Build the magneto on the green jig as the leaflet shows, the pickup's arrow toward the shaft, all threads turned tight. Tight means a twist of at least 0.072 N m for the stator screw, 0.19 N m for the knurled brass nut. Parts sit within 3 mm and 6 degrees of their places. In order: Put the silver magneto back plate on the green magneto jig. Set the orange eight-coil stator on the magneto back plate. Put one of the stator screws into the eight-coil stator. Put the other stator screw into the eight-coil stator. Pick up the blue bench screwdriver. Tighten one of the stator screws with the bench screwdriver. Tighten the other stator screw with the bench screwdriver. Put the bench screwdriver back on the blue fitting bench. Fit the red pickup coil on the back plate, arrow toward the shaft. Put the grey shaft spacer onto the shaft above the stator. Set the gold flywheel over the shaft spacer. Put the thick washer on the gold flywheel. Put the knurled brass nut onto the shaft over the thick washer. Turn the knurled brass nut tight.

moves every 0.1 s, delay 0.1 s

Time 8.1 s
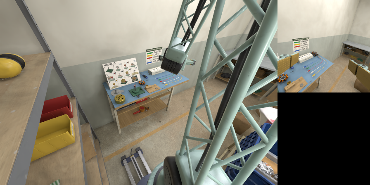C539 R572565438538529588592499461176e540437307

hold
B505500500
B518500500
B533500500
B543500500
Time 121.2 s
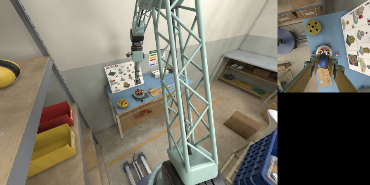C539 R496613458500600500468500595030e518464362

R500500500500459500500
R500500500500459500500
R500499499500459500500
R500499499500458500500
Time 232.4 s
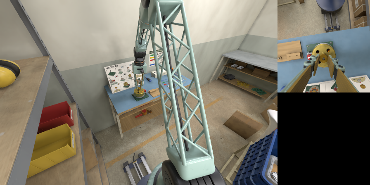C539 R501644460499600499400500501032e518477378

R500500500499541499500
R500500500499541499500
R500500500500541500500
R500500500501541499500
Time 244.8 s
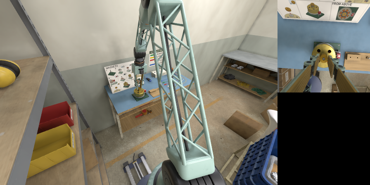C539 R501645460499600499591501542033e518478378

hold
R500500500500496500500
R500499500500481500500
R500500500500466500500
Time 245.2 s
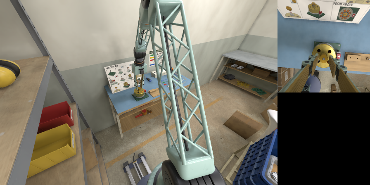C539 R501645460500600499582501558041e518478378

R500500500500459500500
R500500500500459501500
R500500500500459501500
R500500500500458501500
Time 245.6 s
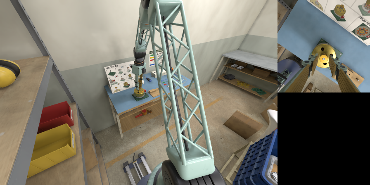C539 R501645460499600499534501594041e518478378

R500500500500458500500
R500500500500458500500
R500500500500458500500
R500500500500458501500
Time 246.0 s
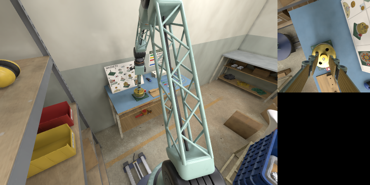C539 R501645460500600499473501596041e518478378

R500500500500459501500
R500500500500459501500
R500500500500458500500
R500500500500458500500
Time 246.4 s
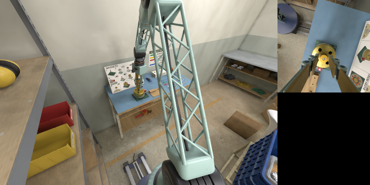C539 R501645460500600499428501569041e518478378

R500500500500458501500
R500500500500458501500
R500500500501459501500
R500500500501459500500
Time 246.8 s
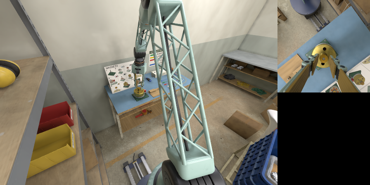C539 R501645460499600499400499508041e518478378

R500500500500458500500
R500500500500458500500
R500500500500458501500
R500500500500459501500
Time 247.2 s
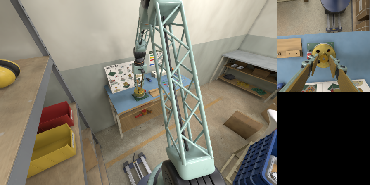C539 R501645460500600499411499455041e518478378

R500500501500462500460
R500500500500477500500
R500500499500492500500
hold
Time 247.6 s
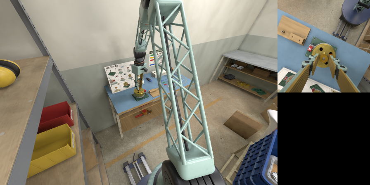C539 R501645460500600499432499426033e518478378

hold
hold
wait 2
R500500500500517500500
R500500500500534500500
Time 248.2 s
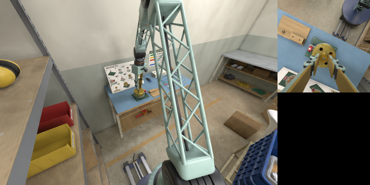C539 R501645460500600499426499433032e518478378

R500500500500541499500
R500500500500541499500
R500500500500541499500
R500500500500541500500
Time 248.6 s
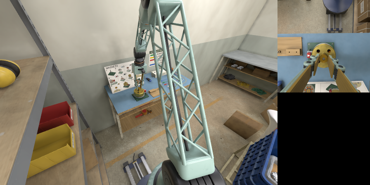C539 R501645460500600499402499479032e518478378

R500500500500541499500
R500500500499541499500
R500500500499541499500
R500500500500541500500
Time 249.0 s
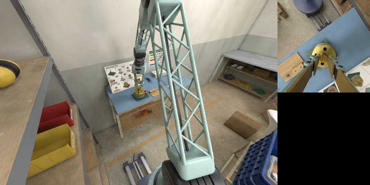C539 R501645460500600499408500538032e518478378

R500500500500541499500
R500500500500541499500
R500500500499541500500
R500500500500541500500
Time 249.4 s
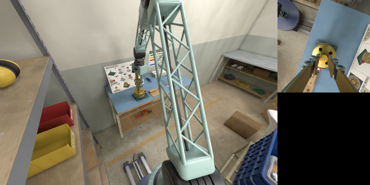C539 R501645460500600499452501588032e518478378

R500500500500541500500
R499500500500541499500
R500500500499541500500
R500500500500534500500
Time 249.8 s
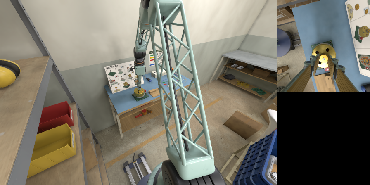C539 R501645460500600499502501600032e518478378

R500500500500519500500
hold
hold
R499500500500510500500
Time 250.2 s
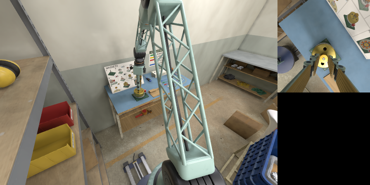C539 R501645460500600499525501597033e518478378

R500500500500519501500
R500500500500515500500
R501500500500506500500
hold
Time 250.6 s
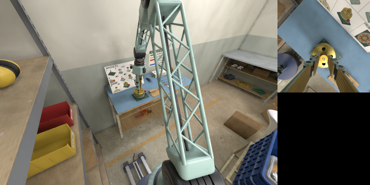C539 R501645460500600499542501591032e518478378

R500500500
R500500500500502500500
R500500500500510500500
R500500500500517500500
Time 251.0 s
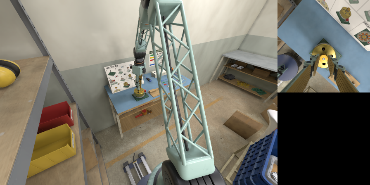C539 R501645460500600499547501588032e518478378

R500500500500513500500
R500500500499506500500
hold
hold
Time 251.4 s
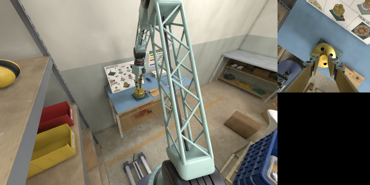C539 R501645460500600498556501583032e518478378

R500500500501501501512
hold
R500500500500501500500
hold
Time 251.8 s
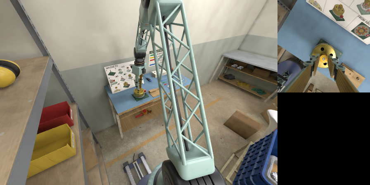C539 R501645460499600499557501582043e518478378

hold
hold
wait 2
R500496499
R500490498500500500535
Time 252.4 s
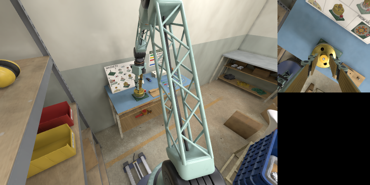C539 R501644460500600499557501582044e518478378

R502480492
R503472486
R505464479
R505460474
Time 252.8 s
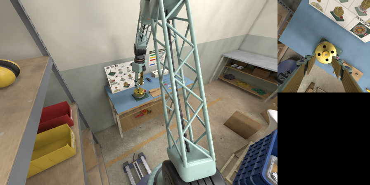C539 R502634455499600500557501582077e520470369

R506461472
R505466474
R504475482
R503484488
